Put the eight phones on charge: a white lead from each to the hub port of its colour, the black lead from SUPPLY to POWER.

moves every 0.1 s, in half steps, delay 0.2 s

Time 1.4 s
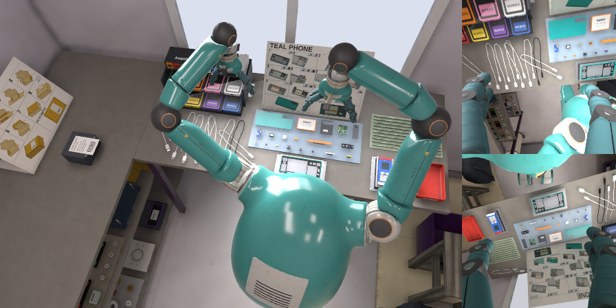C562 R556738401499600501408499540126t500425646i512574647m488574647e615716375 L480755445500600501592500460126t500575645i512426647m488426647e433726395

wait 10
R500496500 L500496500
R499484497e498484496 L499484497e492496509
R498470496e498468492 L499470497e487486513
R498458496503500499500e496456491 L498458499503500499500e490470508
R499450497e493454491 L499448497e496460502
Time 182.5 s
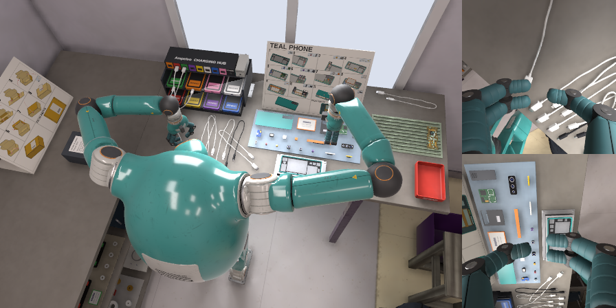C562 R566794414500600500480500402018t500482629i512517630m488517631e583731341 L422827434502600497583500556020t500519630i512482631m488482631e346765433

L497528489498524499500
L498516499500512500500
L500506500
hold
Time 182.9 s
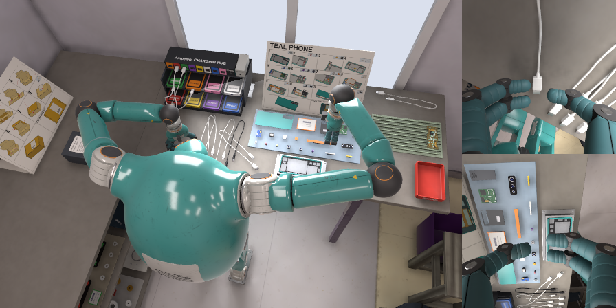C562 R566794414500600500480500402018t500482629i512517630m488517631e583731341 L420833430502600496594500534020t500519630i512482631m488482631e345768431

hold
L499518502
L496536502
L496540500498500499500
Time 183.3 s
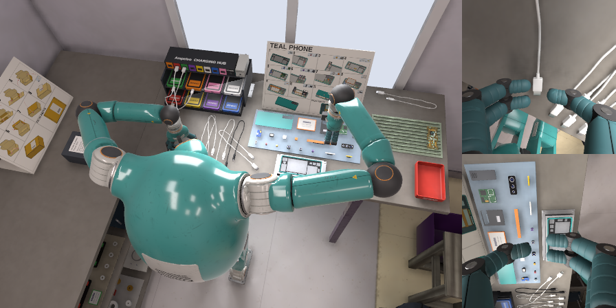C562 R566793414500600500480500402018t500482629i512517630m488517631e583731341 L420834430501600497594500534020t500519630i512482631m488482631e345769431

L497534501
L500520500
hold
Li500500501
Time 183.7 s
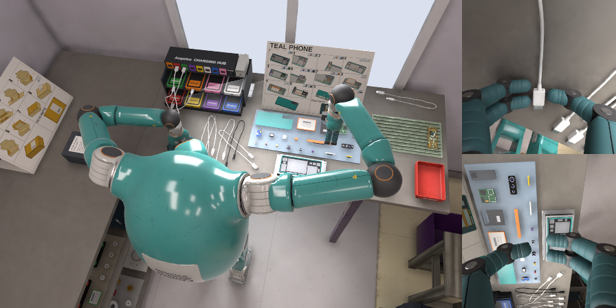C562 R566793414500600500480500402018t500482629i512517630m488517631e583731341 L420842430502600496594500534019t500519629i512482630m488482631e345773429

hold
Lt500497500i500503501m500504500
Lt500496500i500504501m500505500
L500504500t500496500i500504501m500505500
Lt500496500i500504501m500505500
Lt500502500i500504501m500499500
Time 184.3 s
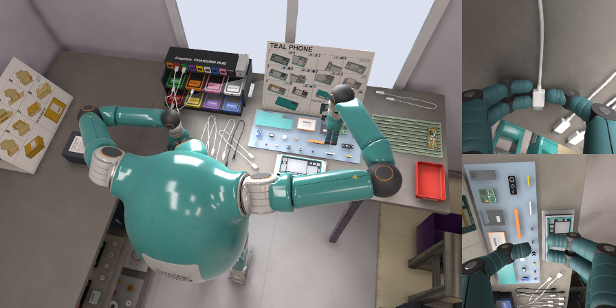C562 R566794414500600500480500402018t500482629i512517630m488517631e583731341 L420842430502600496594500534014t500516629i512485630m488485631e345773429

Li500504501m500499500
Li500504501m500499500
Li500504501
Li500504501
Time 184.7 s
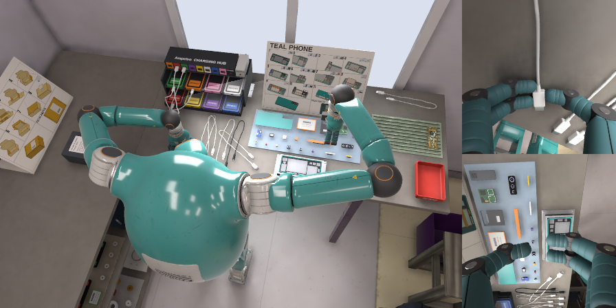C562 R566794414500600500480500402018t500482629i512517630m488517631e583731341 L420842430502600496594500534012t500516629i512489630m488486630e345773429

Li500504501
Lt500497499i500501500m500502499
Lt500492497i500503498m500506497
Lt500487494i500507496m500510495
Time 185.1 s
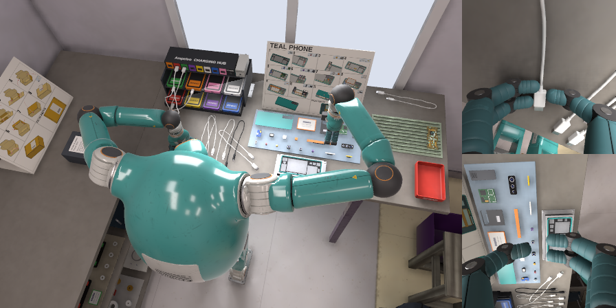C562 R566794414500600500480500402018t500482629i512517630m488517631e583731341 L420842430502600496594500534011t500517629i512493630m488486630e345773429

Lt500487493i500508495m500510495
hold
Li500509496
hold
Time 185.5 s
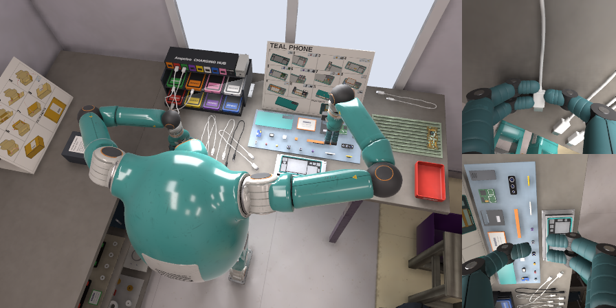C562 R566793414500600500480500402018t500482629i512517630m488517631e583731341 L420842430502600496594499534007t500514628i512493629m488487630e345773429

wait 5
L499500502
L499490502
L500478500
L500474500e499480509
L500478500
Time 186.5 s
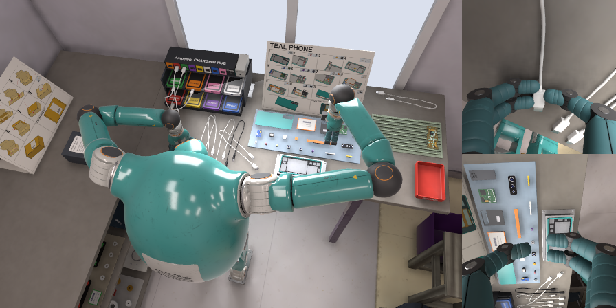C562 R566794414500600500480500402018t500482629i512517630m488517631e583731341 L420841430502600496594500534007t500514629i512493630m488487630e345773429

L500488500
L499494502
hold
hold
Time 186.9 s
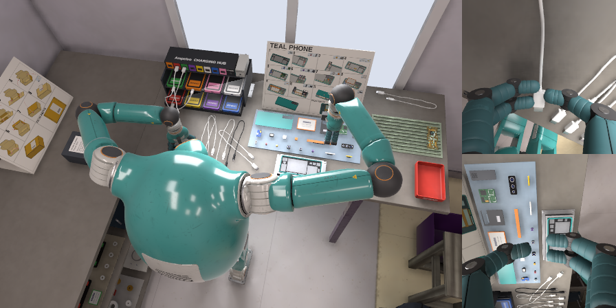C562 R566793414500600500480500402018t500482629i512517630m488517631e582731341 L420837430502600496594499534007t500514629i512493630m488487630e345769431

L487490506499492502500
L468476514499482502500
L447462522499466502500
L432450527498448503500t500488493i500510494m500511495
L427444533500436504500
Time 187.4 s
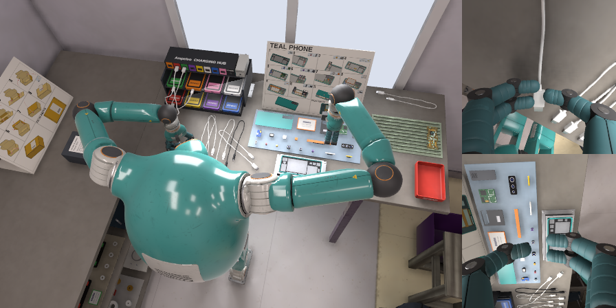C562 R566794414499600500480500402018t500482629i512517630m488517631e582731341 L416834432501600496592500540007t500514628i512493630m488487630e342767430

L428444534500430504500
L435446535497428505500
L443450541497428505500
L459454553497428505500
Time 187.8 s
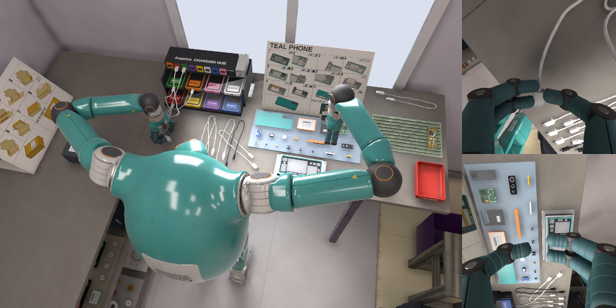C562 R566793414499600500480500402018t500482629i512517630m488517631e582731341 L401822438501600496564502576007t500514629i512492631m488487630e329755422

L475456562495430504500
L491462569496428502500e514484515
L502468571496428502500e524490526
L508468572496428502500
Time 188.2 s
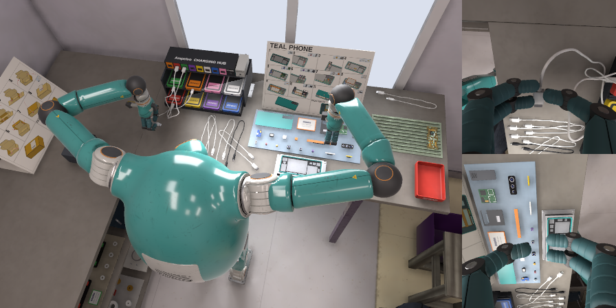C562 R566793414500600500480500402018t500482629i512517630m488517631e582731341 L392812449501600494515506599007t500514629i512492631m488487630e325748419

L511472572496430502500
L513474575499430502500
L513480580497428501500
L514488585497428501500
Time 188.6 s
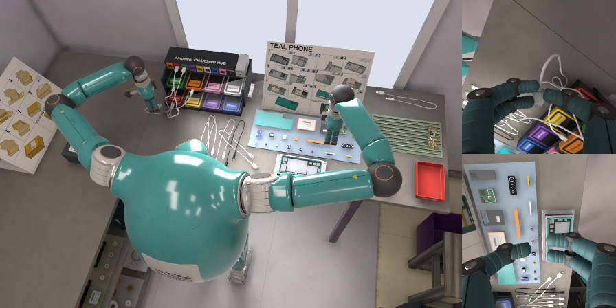C562 R566794414500600500480500402018t500482629i512517630m488517631e582731341 L393804465504600492461509592007t500514629i512492631m488487630e331747425

L515498593498428499500
L519510597498432499500
L519518600498436499500
L518520590501452498500
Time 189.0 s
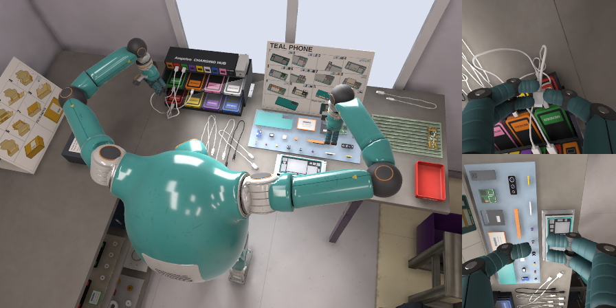C562 R566793414500600500480500402018t500482629i512517630m488517631e582731341 L396801484509599493419512557007t500514629i512492631m488487630e341748433

L517518577503470499500
L513512557502486501500
L508508537
L502506520
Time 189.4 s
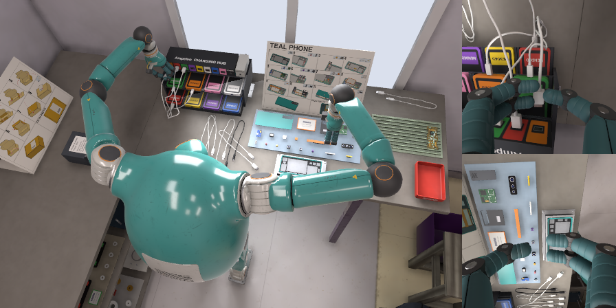C562 R566794414500600500480500402018t500482629i512517630m488517631e582731341 L401805504513599495404514523007t500514629i512492631m488487630e358751441

hold
hold
L500500500502500501500
hold
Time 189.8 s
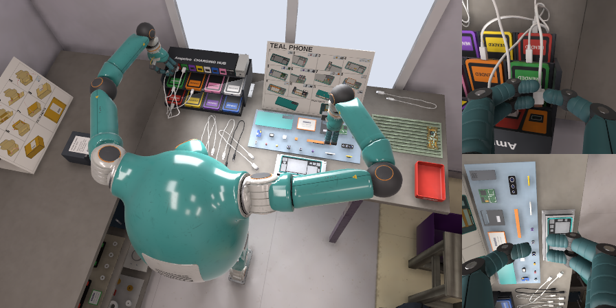C562 R566793414500600500480500402018t500482629i512517630m488517631e582731341 L402806509513599496403513522007t500514629i512492631m488487630e364751443

hold
L498496485
L492492463
L486488438501508498500
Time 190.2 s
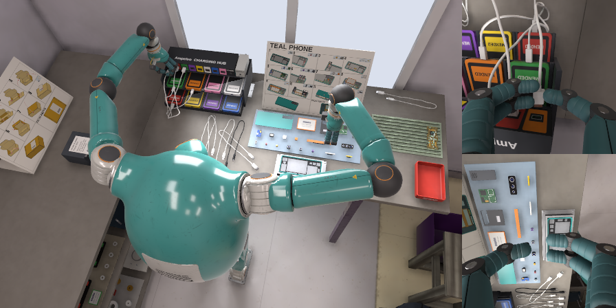C562 R566794414500600500480500402018t500482629i512517630m488517631e582731341 L402806509512599496403513522007t500514629i512492631m488487630e364751443

L482484417501518498500
L480482402502534501500
L478484396503552502500
L478494401503562502500
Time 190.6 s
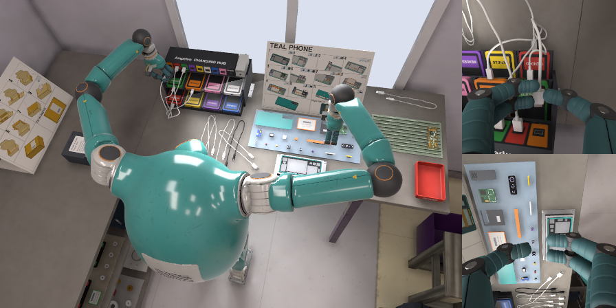C562 R566793414499600500480500402018t500482629i512517630m488517631e582731341 L399804496512599497405513528007t500514629i512492631m488487630e349750437

L478506405504566500500
L475518413504568500500
L476526420504568500500
L479534427504566498500
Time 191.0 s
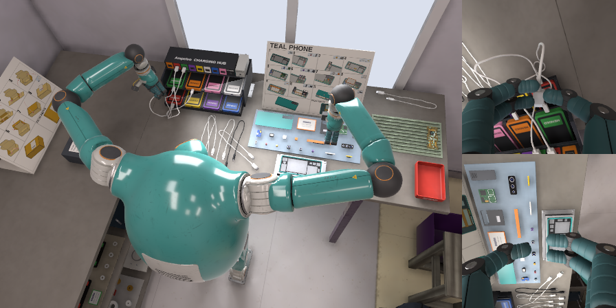C562 R566794414499600500480500402018t500482629i512517630m488517631e583731341 L394803475509600497425509566007t500514629i512492631m488487630e334747427

L482544433505566496500
L485560440505568496500
L490570447505566496500
L493580456505564496500
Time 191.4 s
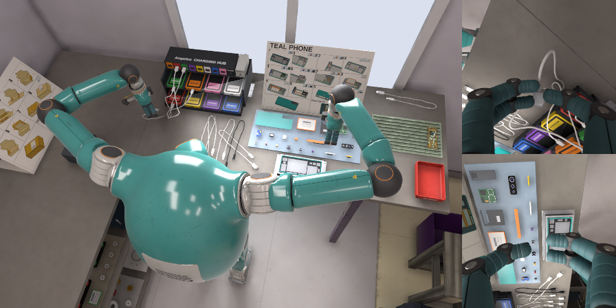C562 R566794414499600500480500402018t500482629i512517630m488517631e583731341 L389810458508600497467505594007t500514629i512492631m488487630e324747417

L497588466505562496500
L501584475503552495500e500530496
L500572484502538497500
L498552492501524498500
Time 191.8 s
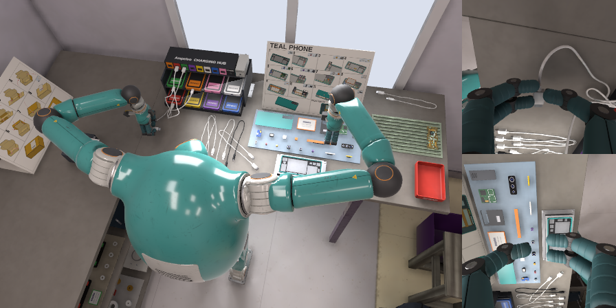C562 R566794414499600500480500402018t500482629i512517630m488517631e583731341 L387828449509600497516501599007t500514629i512492631m488487630e321752412

L499538495501514498500
L500518500
L500506500500502500500
hold
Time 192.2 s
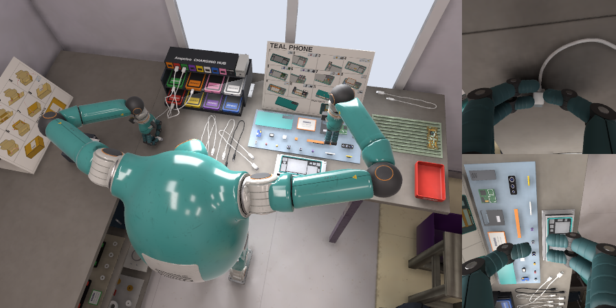C562 R566794414500600500480500402018t500482629i512517630m488517631e583731341 L387840446510599496537500593007t500514629i512492631m488487630e321758412

hold
Lt500487493i500511493
Lt500489494i500509494m500510496
L501504498499498502500t500495497i500501497m500504498
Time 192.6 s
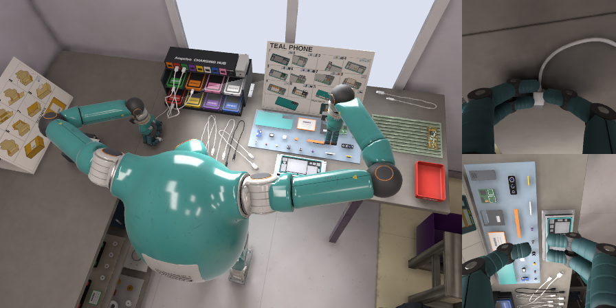C562 R566794414500600500480500402018t500482629i512517630m488517631e583731341 L387841446510599496538500593007t500514629i512492631m488487630e321758412

Lt500502500i500494499m500498500
Lt500504500i500491499m500497500
L503508499502498508500t500504501i500491500m500496501
L504510500504498512500t500504501i500495500
L504506500504500509500t500501501i500497501m500499501
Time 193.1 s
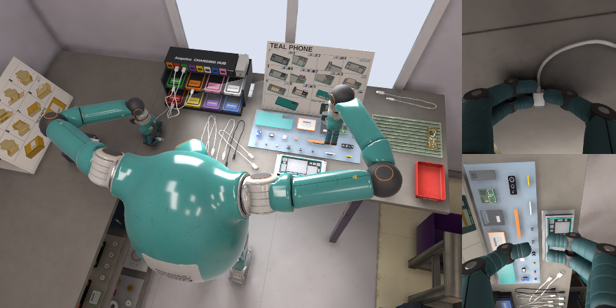C562 R566794414500600500480500402018t500482629i512517630m488517631e583731341 L387841446510599496537500593011t500515628i512488630m488486630e322758413

hold
Li500498502
Lt500502502i500498502
hold
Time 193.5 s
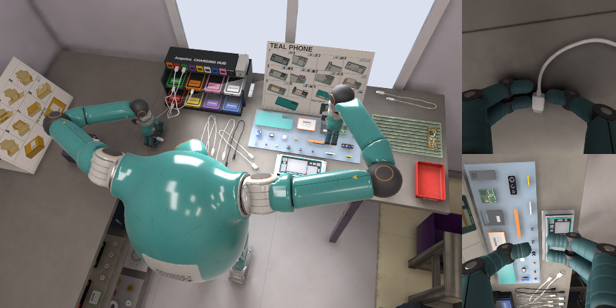C562 R566794414500600500480500402018t500482629i512517630m488517631e583731341 L388842446503600499537500593015t500517628i512485629m488484630e323760415

L501502498507498504500t500502502i500497503
L501496498522500513500
L501494498524500514500t500502502
L500496500514498508500t500500501
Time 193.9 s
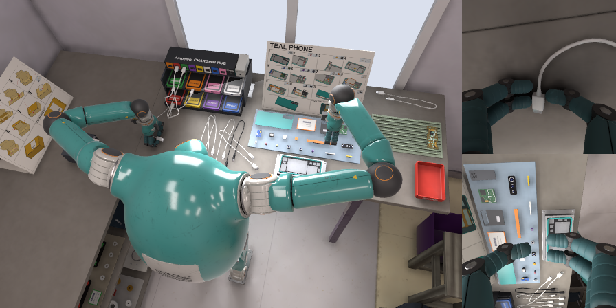C562 R566794414500600500480500402018t500482629i512517630m488517631e583731341 L388842446502600501537499593016t500517629i512484630m488484630e323760415

L500500500t500499499i500500499
Li500501499
Li500502499
Li500501499
